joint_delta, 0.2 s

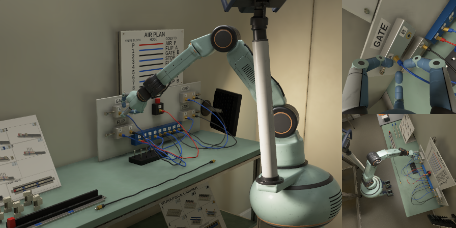R joints -21 24 98 83 -26 109, 665 153 232, 82 -12 -56, -57 1 -82, 25, tips 0 -22 134, 17 9 133, -17 10 133. Torso joints 275. Base. Camera -790 1548 659, 63 -74 -21, -76 -65 1

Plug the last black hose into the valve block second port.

R492440568573474550498t500502499i500500500m500500500 B500500500
